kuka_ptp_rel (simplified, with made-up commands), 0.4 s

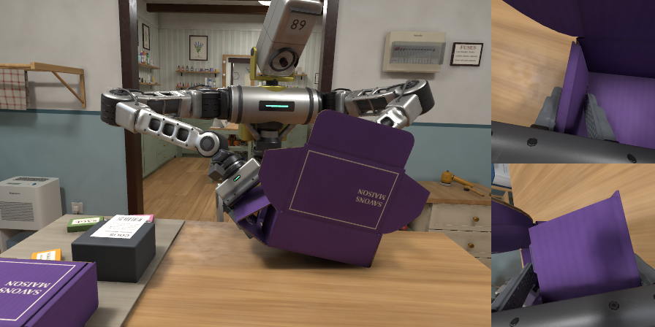R joints 88 57 -104 115 -113 30 -95, 490 -115 97, 48 56 -68, -8 -74 -67, 104. L joints 100 23 -126 104 -128 60 -90, 514 105 31, 55 6 -83, -11 -98 -14, 32. Torso joints 388. Base. Camera 1132 -299 355, -96 19 -21, 19 98 3

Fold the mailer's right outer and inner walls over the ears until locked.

R: PTP_REL {A1 5.03, A2 -7.18, A3 -3.86, A4 -0.87, A5 -3.15, A6 14.69, A7 2.69}
R: GRIP(45.7)
L: PTP_REL {A1 0.11, A2 -0.17, A3 -0.05, A4 -0.10, A5 -0.04, A6 0.22, A7 -0.04}
L: GRIP(22.2)
